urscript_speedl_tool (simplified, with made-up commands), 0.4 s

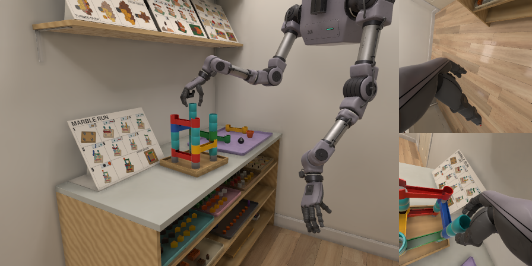R -33 196 1389, 1 100 -1, -99 1 -15, 50, tips 15 14 124, 23 79 125, 5 79 125, -11 40 65, -27 38 59. L 447 563 928, 50 84 -21, 76 -31 58, 96, tips 15 12 123, 26 -105 124, 5 -106 125, -16 -106 122, -40 -102 103. Base. Camera 1224, 0 24 97, 100 0 0

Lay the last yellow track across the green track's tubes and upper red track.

right: speedl(in_tool([-0.075, -0.056, -0.061, 0.00, 0.00, 0.32]), a=5)
right: rq_move(148)
right: set_thumb([0.000, 0.009, 0.000])
right: set_index([0.000, -0.010, 0.000])
right: set_middle([0.000, -0.010, 0.000])
right: set_ring([0.000, -0.001, 0.002])
right: set_little([0.000, 0.000, 0.000])
left: speedl(in_tool([0.000, 0.000, 0.000, 0.00, 0.00, 0.00]), a=5)
left: rq_move(0)
left: set_thumb([0.000, 0.000, 0.000])
left: set_index([0.000, 0.000, 0.000])
left: set_middle([0.000, 0.000, 0.000])
left: set_ring([0.000, 0.000, 0.000])
left: set_little([0.000, 0.000, 0.000])
set_base([0.000, 0.000, 0.000])
